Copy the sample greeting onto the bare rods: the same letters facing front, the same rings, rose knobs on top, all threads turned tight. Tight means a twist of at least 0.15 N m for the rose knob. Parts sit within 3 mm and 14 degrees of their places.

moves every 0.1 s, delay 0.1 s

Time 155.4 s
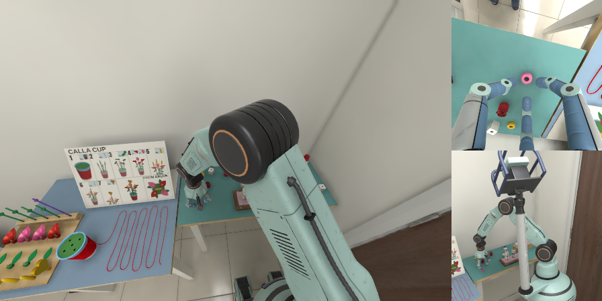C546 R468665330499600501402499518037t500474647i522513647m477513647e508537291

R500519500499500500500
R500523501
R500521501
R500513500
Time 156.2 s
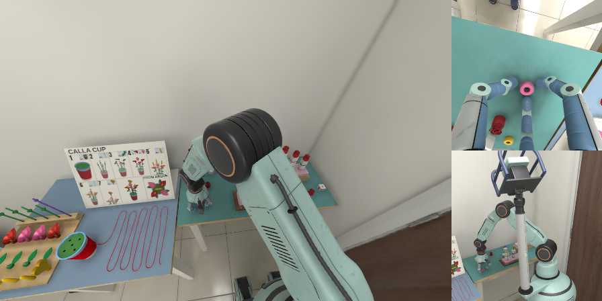C546 R468675330499600500402499518037t500474647i522513647m477513647e505543295

Rt500512500i490494500m511494500
Rt500503499i496498499m504498499
Rt500504497i494496496m507496496
hold
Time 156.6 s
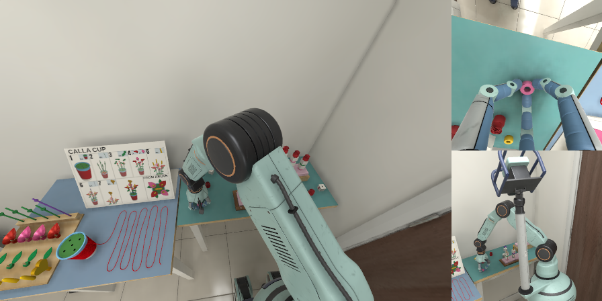C546 R467675330499600500402499518022t500482648i517510648m483510648e505543295

Rm506496497
Ri494497497m505497497
hold
hold
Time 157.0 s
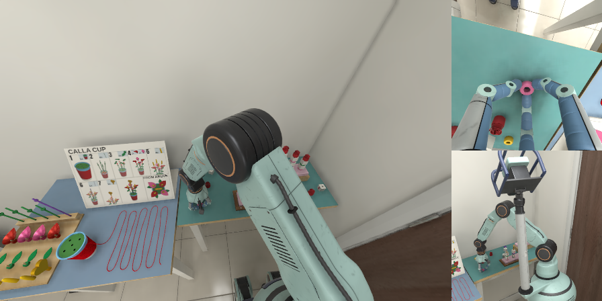C546 R468675330499600500402499518021t500482646i516509646m484509647e505543295

R501493500
R503485500
R514479502500501500500
R528475504500502500500
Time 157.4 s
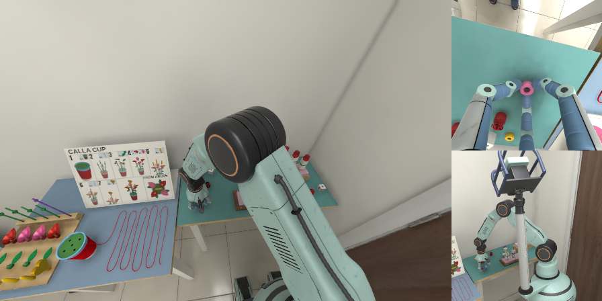C546 R468672330499600500402499518021t500482646i516509646m484509646e506540294

R541470505500503500500
R550468506500504500500
R554468507500504499500
R555470507500504499500
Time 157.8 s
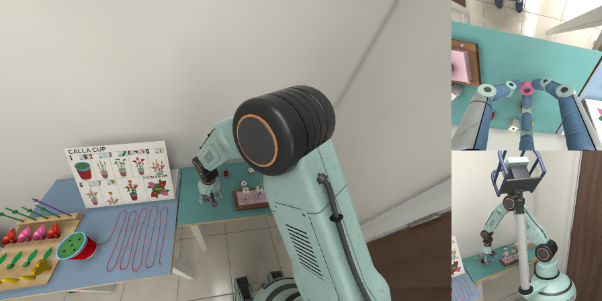C546 R485659332498600501403498522021t500482646i516509646m484509646e519529290

R556472507500504499500
R558472507499504499500
R557474507499504499500
R556476507500504499500
